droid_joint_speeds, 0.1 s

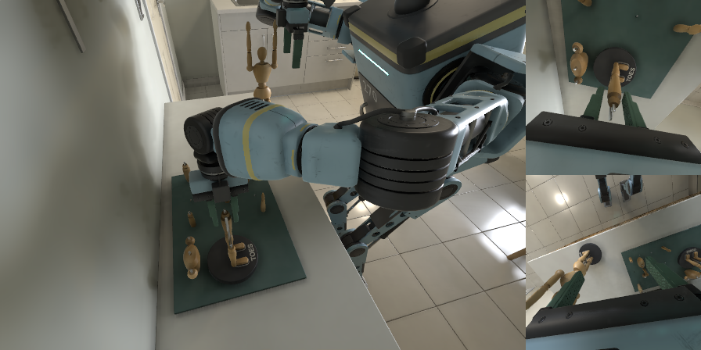R joints 122 28 -60 120 -67 115 -81, 349 -110 371, 0 0 -100, 0 100 0, 110. L joints 127 36 -112 85 -86 86 -36, 568 278 165, -2 21 -98, -99 -13 0, 33. Torso joints 420. Base. Camera 530 634 629, -9 -72 -69, -99 13 0

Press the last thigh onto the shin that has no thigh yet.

[0.00, 0.00, 0.00, -0.01, -0.01, 0.00, -0.01, 0.00, 0.22, -0.01, 0.13, -0.03, 0.15, 0.28, -0.06, 0.70, 0.000, 0.000, 0.000, 0.00]
